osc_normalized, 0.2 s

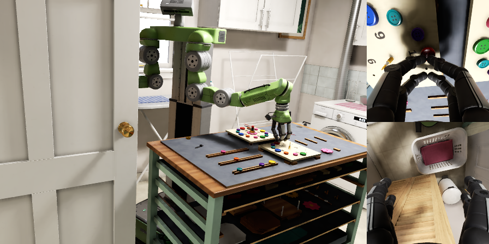R 476 -340 79, 0 0 -100, 49 87 0, 126, tips 18 -74 147, 18 74 147, -18 74 147, -18 -74 147. L 11 687 59, -10 8 -99, -49 -87 -2, 0, tips 18 5 146, 18 -10 146, -18 -8 147, -18 8 147. Base. Camera 1426 1238 522, -74 -62 -27, -65 76 6

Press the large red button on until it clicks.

[0.000, 0.016, 0.006, -0.004, 0.000, 0.000, -1.00, 0.000, 0.000, 0.000, 0.000, 0.000, 0.000, 0.000, 0.000, 0.000, 0.000, 0.000, 0.000, 0.149, 0.020, 0.121, -0.012, 0.005, 0.038, 0.46, 0.000, 0.100, -0.008, 0.000, -0.085, 0.000, 0.000, -0.070, 0.000, 0.000, 0.070, 0.000, 0.000, 0.000, 0.000]
